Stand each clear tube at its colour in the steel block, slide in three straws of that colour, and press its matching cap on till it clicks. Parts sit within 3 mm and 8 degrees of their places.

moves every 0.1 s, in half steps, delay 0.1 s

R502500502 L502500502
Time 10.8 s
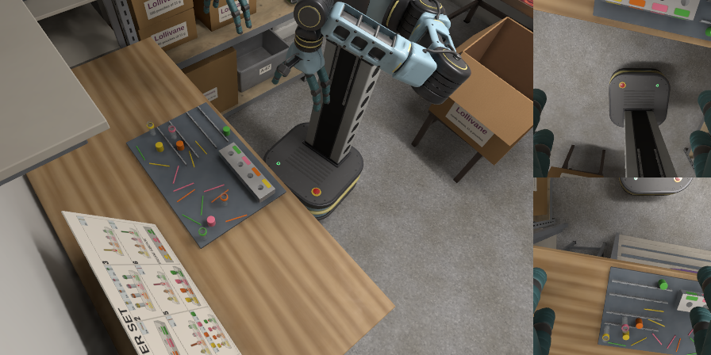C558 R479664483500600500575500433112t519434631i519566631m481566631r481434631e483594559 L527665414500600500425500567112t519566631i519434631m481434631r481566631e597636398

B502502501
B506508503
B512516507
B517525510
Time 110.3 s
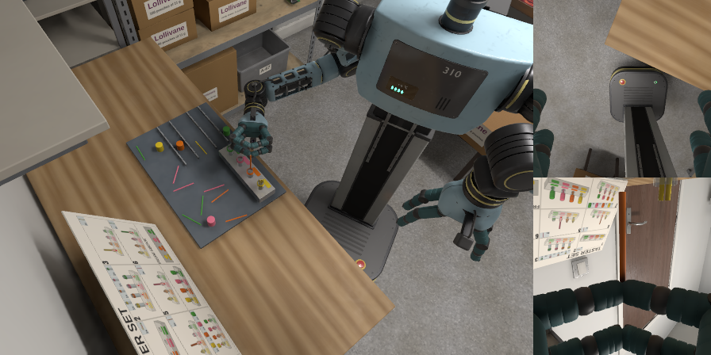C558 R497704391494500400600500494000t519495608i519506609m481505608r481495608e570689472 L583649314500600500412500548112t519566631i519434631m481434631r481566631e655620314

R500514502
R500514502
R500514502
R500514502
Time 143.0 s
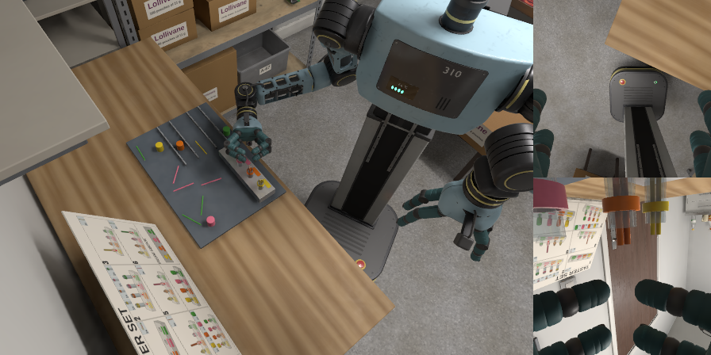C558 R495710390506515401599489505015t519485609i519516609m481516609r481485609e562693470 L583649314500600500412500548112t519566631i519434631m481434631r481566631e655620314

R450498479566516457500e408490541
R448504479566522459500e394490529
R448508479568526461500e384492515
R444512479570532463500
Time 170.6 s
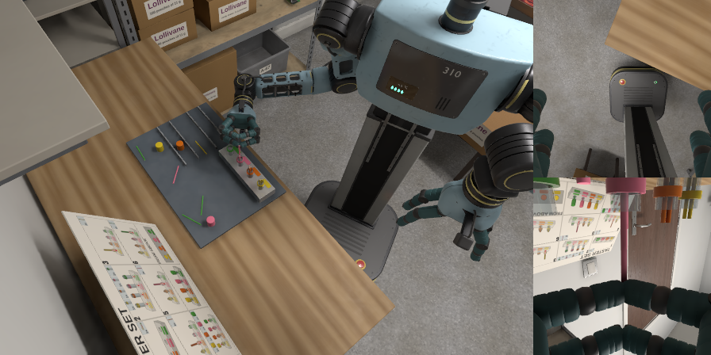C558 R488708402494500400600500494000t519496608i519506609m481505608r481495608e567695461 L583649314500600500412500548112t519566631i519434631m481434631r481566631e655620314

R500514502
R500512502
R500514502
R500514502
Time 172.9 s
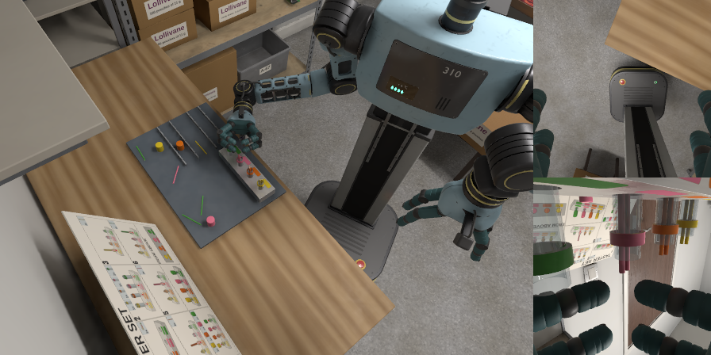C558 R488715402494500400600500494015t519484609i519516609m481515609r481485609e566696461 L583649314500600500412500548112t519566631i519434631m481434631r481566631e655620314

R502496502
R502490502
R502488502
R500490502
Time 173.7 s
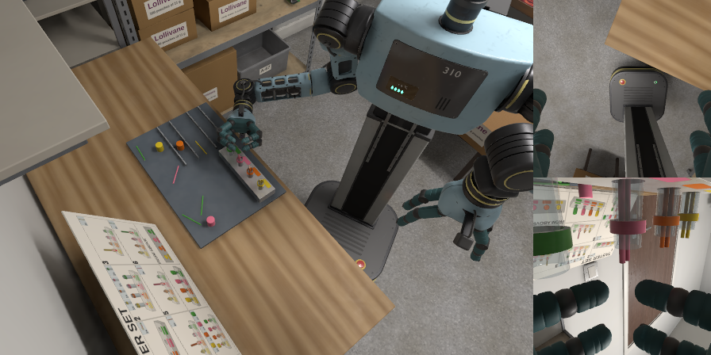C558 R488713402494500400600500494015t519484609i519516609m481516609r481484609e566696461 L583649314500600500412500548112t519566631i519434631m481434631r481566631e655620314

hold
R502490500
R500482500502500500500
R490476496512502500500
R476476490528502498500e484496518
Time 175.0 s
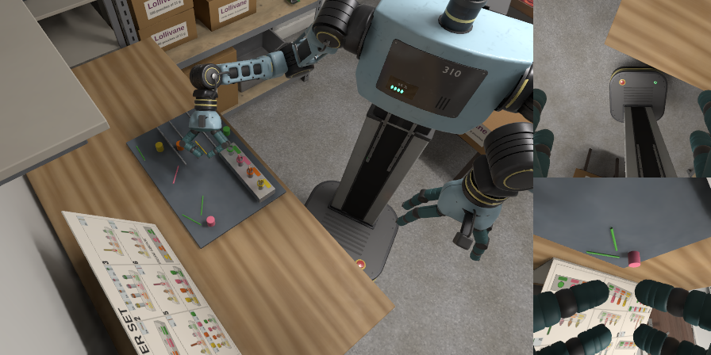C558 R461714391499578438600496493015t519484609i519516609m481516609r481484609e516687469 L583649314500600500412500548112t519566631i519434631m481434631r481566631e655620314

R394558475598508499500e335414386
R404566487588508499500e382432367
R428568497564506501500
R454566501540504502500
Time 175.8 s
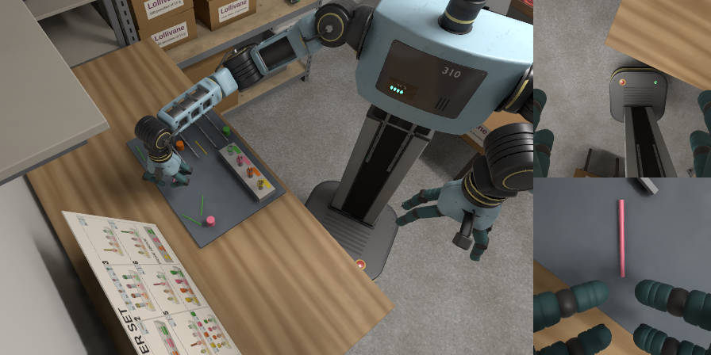C558 R439734387500600499599500487015t519484609i519516609m481516609r481484609e492675443 L583649315500600500412500548112t519566631i519434631m481434631r481566631e655620314

hold
hold
hold
hold
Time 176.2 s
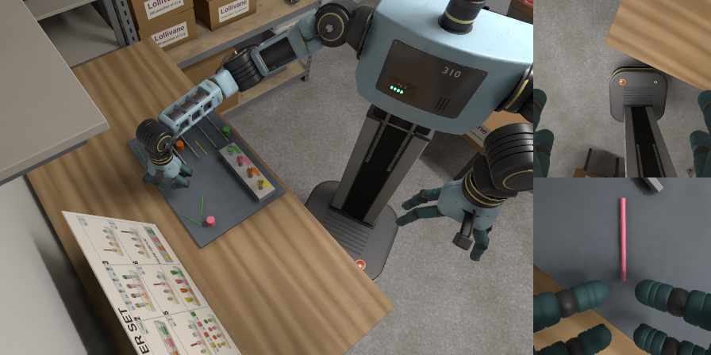C558 R439735387500600499599500487015t519484609i519516609m481516609r481484609e492676443 L583649314500600500412500548112t519566631i519434631m481434631r481566631e655620314

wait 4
R506510500502498500500
R508522498
R508530498502498498500
R506528500
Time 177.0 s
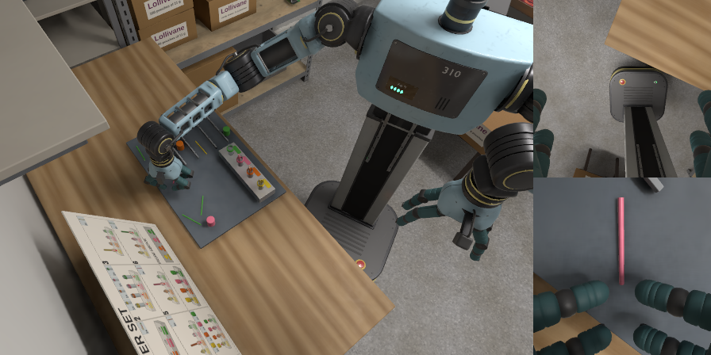C558 R440738386500600500599500488015t519484609i519516609m481516609r481484609e493676441 L583649314500600500412500548112t519566631i519434631m481434631r481566631e655620314

R504522500500500500500
R502516502
R502508502
hold
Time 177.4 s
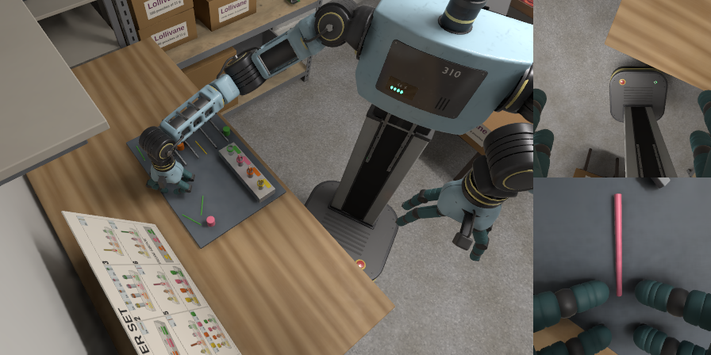C558 R440742386500600500599500488015t519484609i519516609m481516609r481485609e493677441 L583649314500600500412500548112t519566631i519434631m481434631r481566631e655620314

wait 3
R502502502
Rm500500501
hold
hold
Ri500499501r500500501
R502504502
hold
hold
R502506502
Rm500501501r500500501
hold
hold
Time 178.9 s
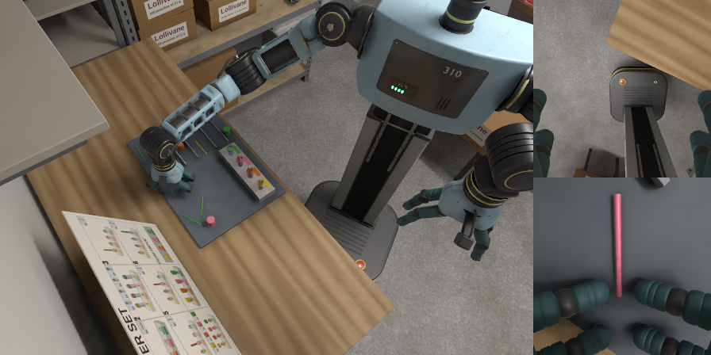C558 R440742386500600500599500488015t519484609i519515609m481515609r481484609e493677440 L583649314500600500412500548112t519566631i519434631m481434631r481566631e655620314

Rt500505500i500495500m500495500r500505500
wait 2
Rt500505500i500495500m500496500r500504500
Ri500496501m500496501r500504501
Rt500504501i500496501m500496501r500504501
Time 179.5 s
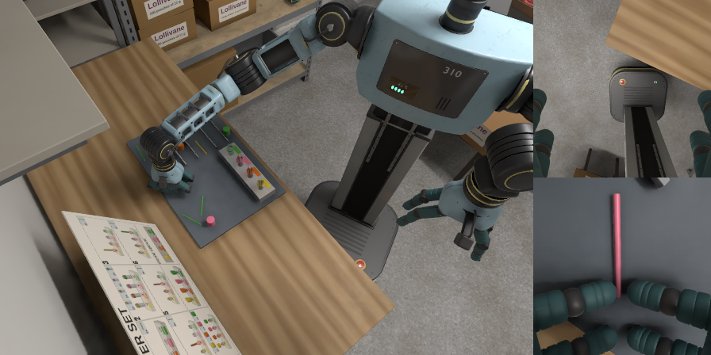C558 R440742386500600500599500488003t519490608i519510608m481510608r481489608e493677440 L583649314500600500412500548112t519566631i519434631m481434631r481566631e655620314

Rt500504501i500496501m500496501r500504501
Rt500504501i500496501m500496501r500504501
Rt500502499i500497498m500497498r500503498
Rt500501498i500497497m500497497r500503497
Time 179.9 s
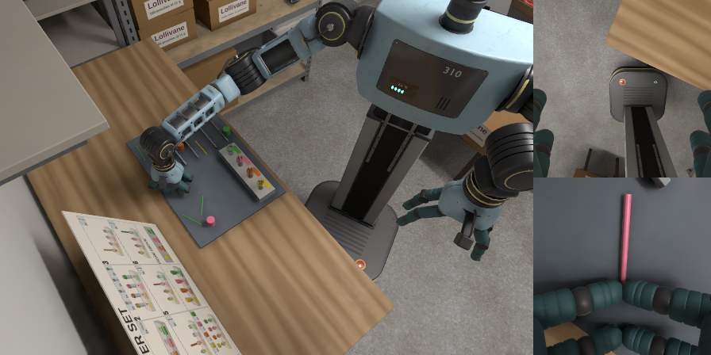C558 R440742386500600500599500488000t519494609i519506609m481507609r481493609e493677440 L583649314500600500412500548112t519566631i519434631m481434631r481566631e655620314

R502504502t500503498i500495497m500496497r500504497
R502494502i500496498
R504474502
R506448502
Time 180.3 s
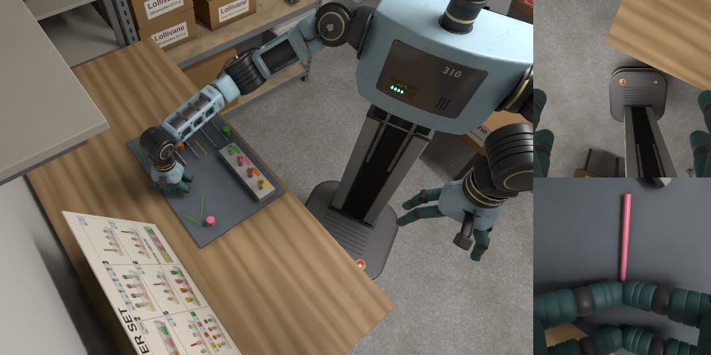C558 R440742386500600501599500488000t519495608i519506609m481506608r481494608e493677441 L583649314500600500412500548112t519566631i519434631m481434631r481566631e655620314

R520416502486500500500e499492544
R542388502464498502500t500503498i500495496m500495497r500505497e513498588
R568374503440498503500e541512622
R588372509424496503500t500504497i500493495m500494496r500506496e577532629
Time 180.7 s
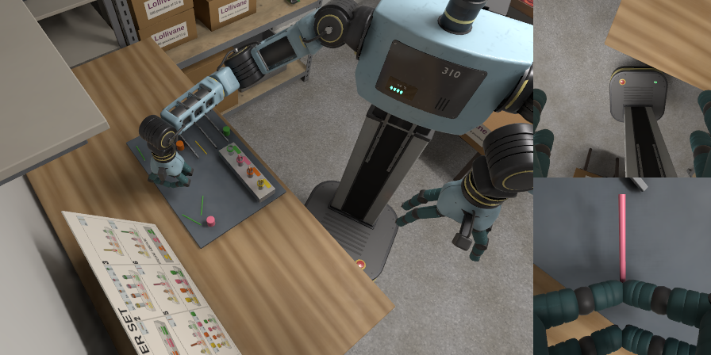C558 R444728386499599489599500488000t519495609i519506609m481506608r481494608e495677454 L582649314500600500412500548112t519566631i519434631m481434631r481566631e655620314

R600382519414496505500e617554617
R604396529408496505500i500492494m500493495r500507495e655568594
R604412537406498505500e685572570
R605428545406498507500t500505496i500491493m500492494r500508494e704564542
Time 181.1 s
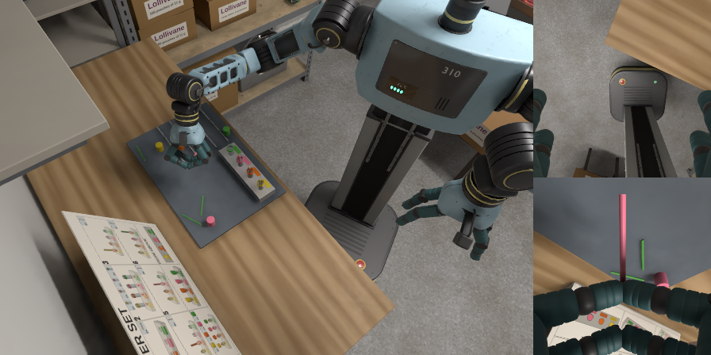C558 R460709387497582443600498492000t519495609i519506609m481505608r481494608e518687471 L583649315500600500412500548112t519566631i519434631m481434631r481566631e655620314

R605444551406498507500e714550514
R605458555406500509500t500506495i500490492m500491493r500509493e714534484
R599474557406500509500e696518460
R589490555410502509500i500489491m500490492r500510492e663508440
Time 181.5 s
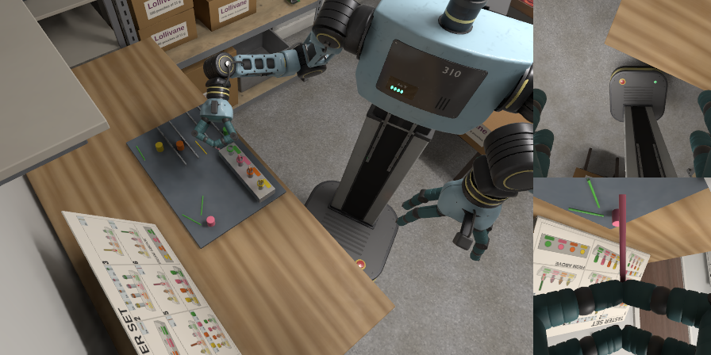C558 R478699394495542409600498494000t519495609i519506609m481505608r481494608e553694471 L583649315500600500412500548112t519566631i519434631m481434631r481566631e655620314

R571502545424502507500
R546510531448502505500t500507494i500488490m500489491r500511491
R524516518470500502500
R510518508t500508494i500487489m500488490r500512490
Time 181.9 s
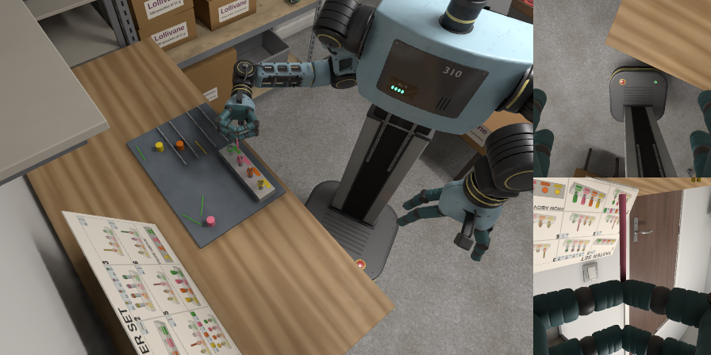C558 R489698400493504400600500493000t519495608i519506609m481505608r481495608e568694463 L583649314500600500412500548112t519566631i519434631m481434631r481566631e655620314

R504516504i500486488r500513490
Rt500508493i500486487m500487489r500513489
R502504502
Rt500509493i500485486m500486488r500514488
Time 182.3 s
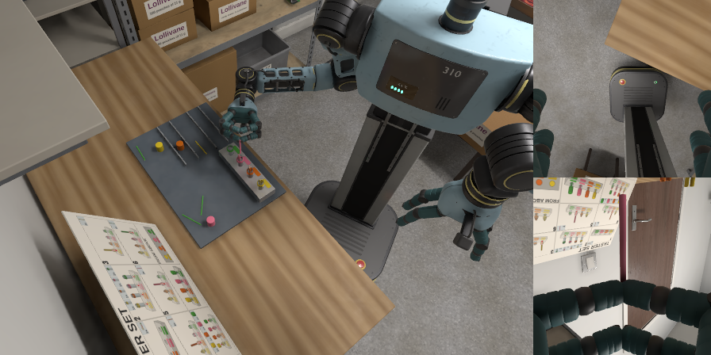C558 R489700401494500400600500494000t519495608i519506609m481505608r481495608e569694462 L583649314500600500412500548112t519566631i519434631m481434631r481566631e655620314

Rt500509492i500484485m500486487r500514487
hold
hold
hold
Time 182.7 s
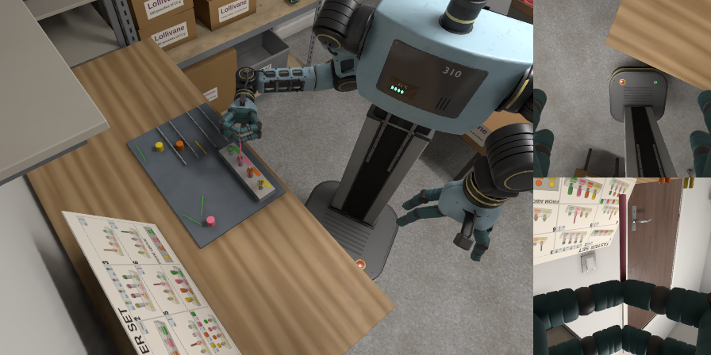C558 R489701401494500400600500494000t519495608i519506609m481505608r481495608e569694462 L583649314500600500412500548112t519566631i519434631m481434631r481566631e655620314

R500500502t500510492i500483484m500485487r500515487
hold
hold
R500500502
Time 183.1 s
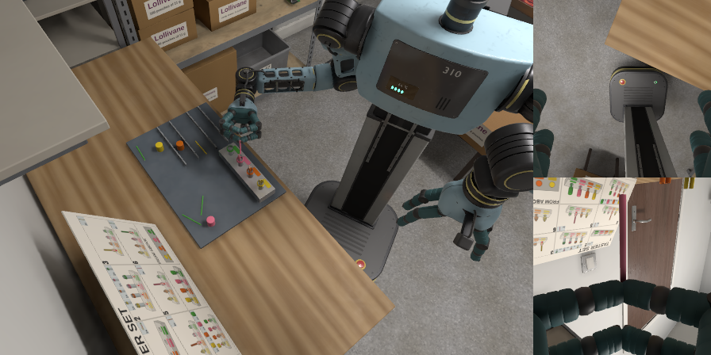C558 R489701401494500400600500494000t519495608i519506609m481505608r481495608e568694462 L583649314500600500412500548112t519566631i519434631m481434631r481566631e655620314

R502504506
R504506508
R504508510
R504512506
R502514504
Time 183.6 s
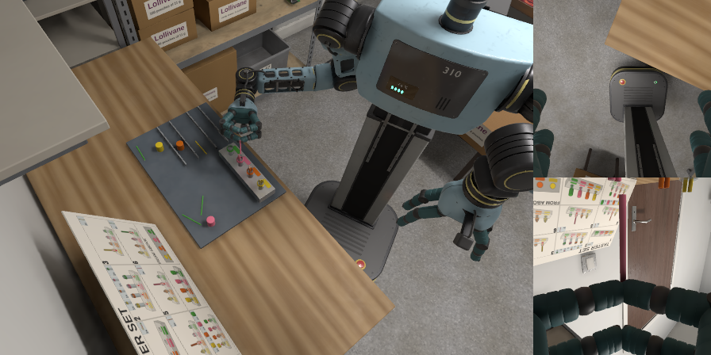C558 R489702402494500400600500494000t519495608i519506609m481505608r481495608e569694463 L583649314500600500412500548112t519566631i519434631m481434631r481566631e655620314

R500514500
R498512500
R498512500i500483483
R500514500
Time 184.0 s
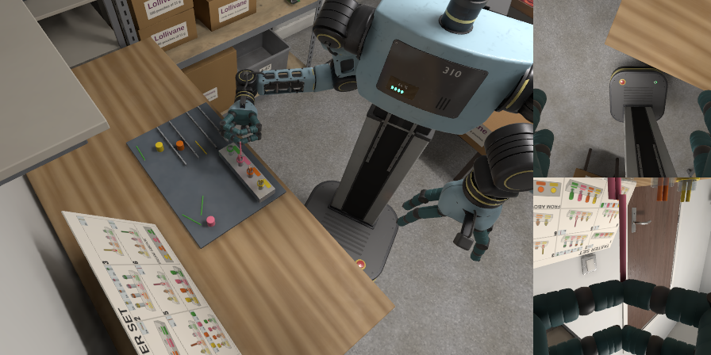C558 R489704402494500400600500494000t519495608i519506609m481505608r481495608e568694462 L583649314500600500412500548112t519566631i519434631m481434631r481566631e655620314

R500514500
R502514502
R502514502
R502514502
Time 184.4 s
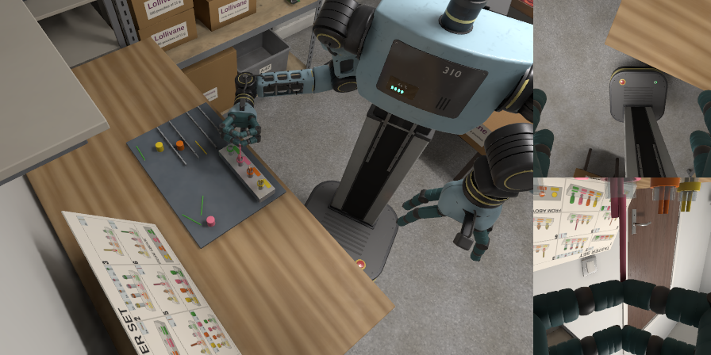C558 R489707402494500400600500494000t519495608i519506609m481505608r481495608e568695462 L583649314500600500412500548112t519566631i519434631m481434631r481566631e655620314

R502514502
R502514502
R502514502
R502514502
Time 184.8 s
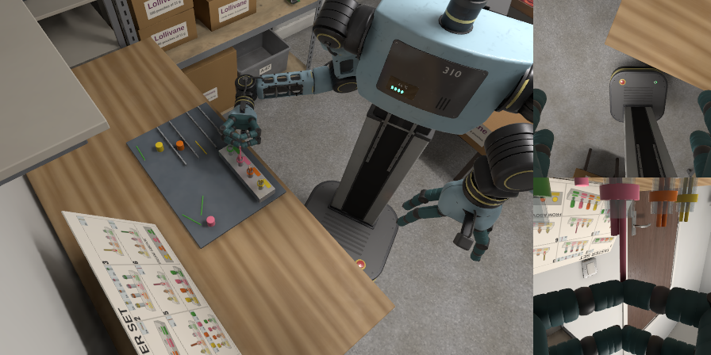C558 R489709402494500400600500494000t519495608i519506609m481505608r481495608e567695462 L583649314500600500412500548112t519566631i519434631m481434631r481566631e655620314

R502514502
R502514502t500509493i500483482
R502514502
R502514502
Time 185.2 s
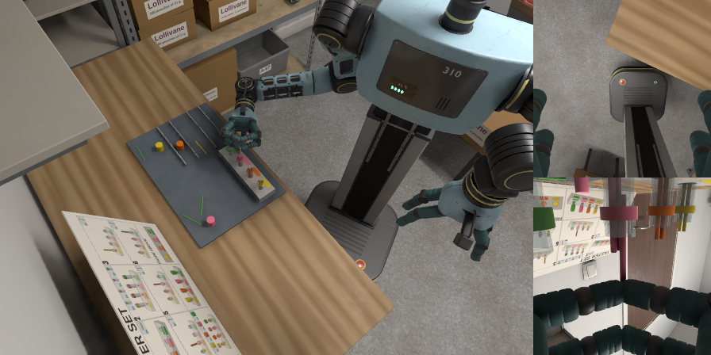C558 R489712402494500400600500494000t519495608i519506609m481505608r481495608e567695461 L583649314500600500412500548112t519566631i519434631m481434631r481566631e655620314

R502514502
R500512500
R500510500
hold
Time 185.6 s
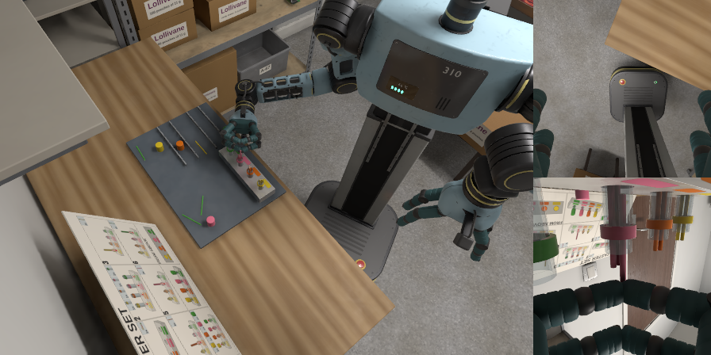C558 R489714402494500400600500494000t519495608i519506609m481505608r481495608e567695461 L583649314500600500412500548112t519566631i519434631m481434631r481566631e655620314

R502502502
hold
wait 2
Rt500506496i500488489m500490492r500510492
Rt500501499i500497497m500497498r500503498
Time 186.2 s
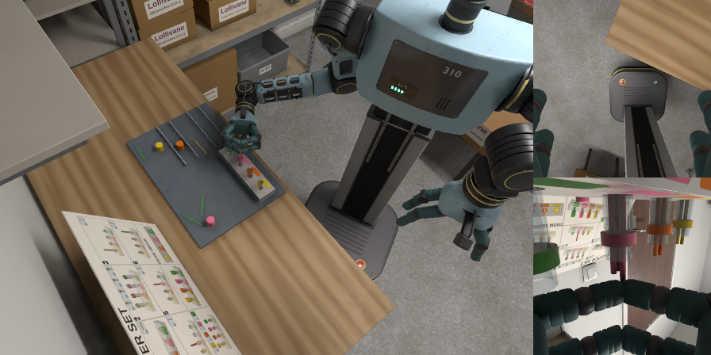C558 R489715402494500400600500494000t519495608i519506609m481505608r481495608e567695461 L583649314500600500412500548112t519566631i519434631m481434631r481566631e655620314

Rt500498500i500502500m500502500r500498500
Rt500496500i500504500m500504500r500496500
Rt500493500i500508500m500506499r500494499
Rt500491500i500509500m500508500r500492500
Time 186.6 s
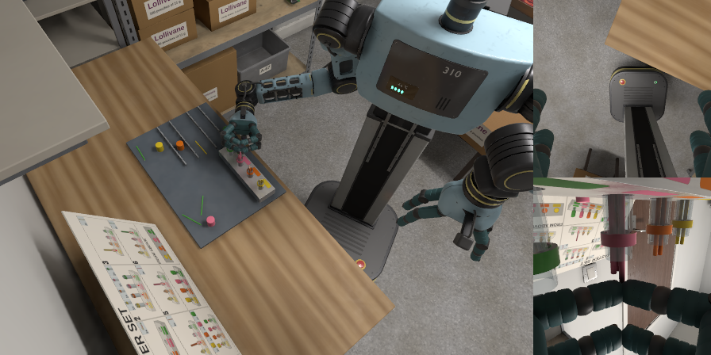C558 R489715402494500400600500494000t519493609i519508609m481508609r481492609e567695461 L583649314500600500412500548112t519566631i519434631m481434631r481566631e655620314

hold
Rm500505501
hold
hold
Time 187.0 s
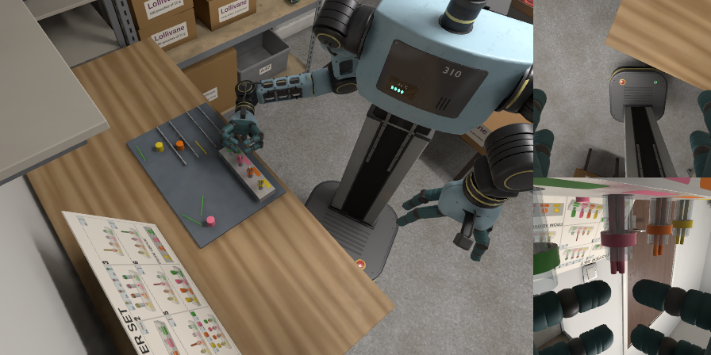C558 R489715402494500400600500494014t519485609i519516609m481515609r481485609e567695461 L583649314500600500412500548112t519566631i519434631m481434631r481566631e655620314

R500498502
R500494502
R500488502
R502488502
R502490502
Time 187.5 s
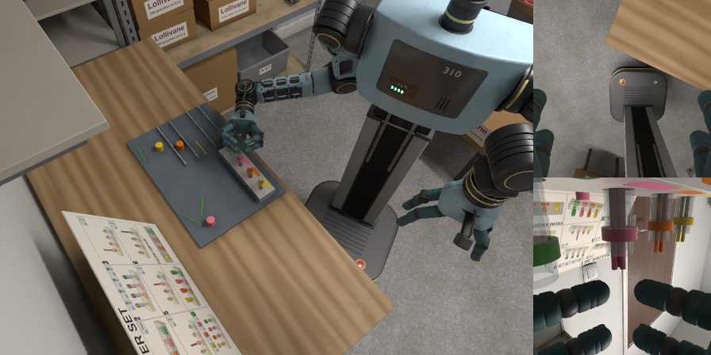C558 R489713402494500400600500494015t519485609i519516609m481515609r481485609e567695461 L583649314500600500412500548112t519566631i519434631m481434631r481566631e655620314

hold
hold
hold
R502490500
R500482500502500502500
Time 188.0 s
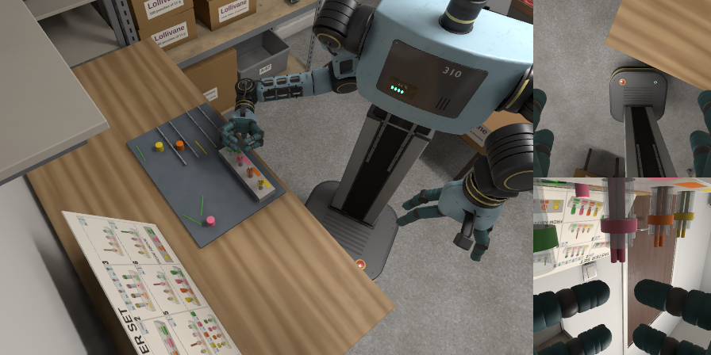C558 R489713402494500400600500494015t519485609i519516609m481515609r481485609e567695461 L583649314500600500412500548112t519566631i519434631m481434631r481566631e655620314

R500474496508500514500
R498472492516498530500e504498502
R498474484527494552500e500498504
R496480480537492568500e496498508
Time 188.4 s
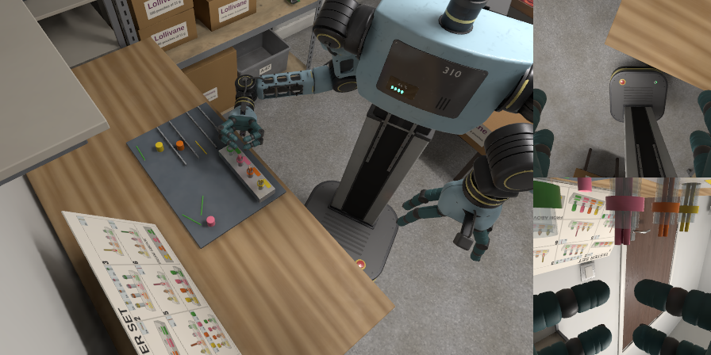C558 R489709401494506400599510495015t519485609i519516609m481515609r481485609e568695462 L583649314500600500412500548112t519566631i519434631m481434631r481566631e655620314

R492486476543486578500e488498514
R490492474545482581500e480498518
R488496474547476581500e470500520
R488500476547472581500
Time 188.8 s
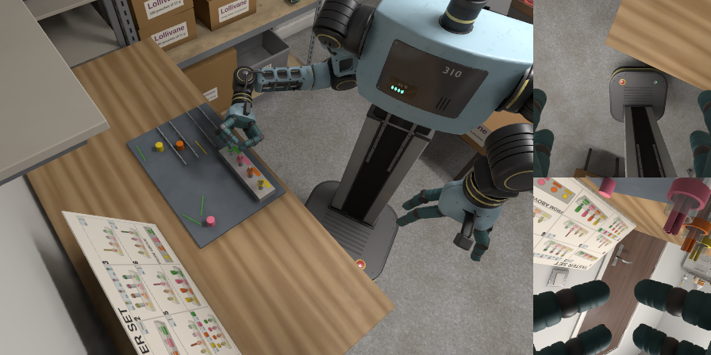C558 R488707397495528404585551510015t519485609i519516609m481515609r481485609e565694465 L583649314500600500412500548112t519566631i519434631m481434631r481566631e655620314

R486504478547466579500
R484508478545462575500
R482510480545456573500
R480512482545452571500
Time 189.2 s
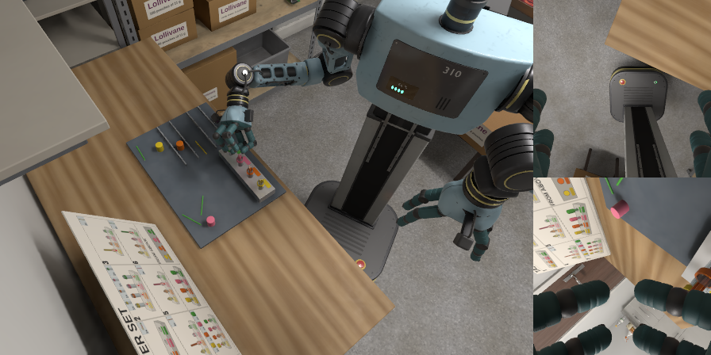C558 R485709393496551414550576542015t519485609i519516609m481515609r481485609e555694470 L583649314500600500412500548112t519566631i519434631m481434631r481566631e655620314

R478514484547448567500
R478514484547444563500e404486523
R476514486545438559500e396482517
R474514486545434555500e390474511
